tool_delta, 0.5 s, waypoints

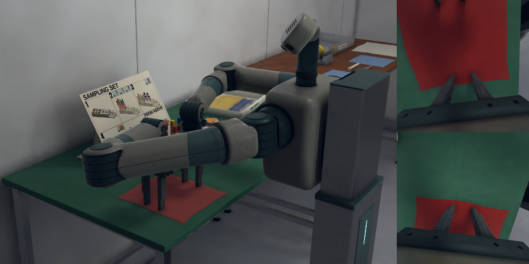R -18 885 1783, 0 100 0, 81 0 -58, 49. L -138 885 1616, 0 100 0, 81 0 -59, 49. Base. Camera 899, 0 36 93, 100 -1 0

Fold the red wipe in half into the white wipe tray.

R500500504500500500493 L500500504500500500492 B500500500
